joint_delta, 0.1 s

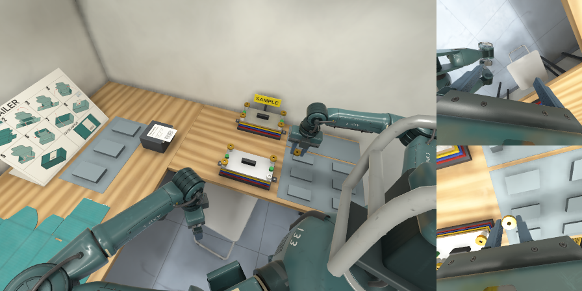R joints 96 58 -97 111 -88 87 -87, 431 -259 961, 1 0 -100, -65 -76 0, 29. L joints 117 62 -112 135 -79 83 -26, 320 221 998, 0 0 -100, 100 -10 0, 110. Torso joints 394. Base. Camera 66 263 1654, 58 -26 -77, -39 -92 2

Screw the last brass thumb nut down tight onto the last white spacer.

R511436522534523519597494 L500500500500500500499500 B500500500
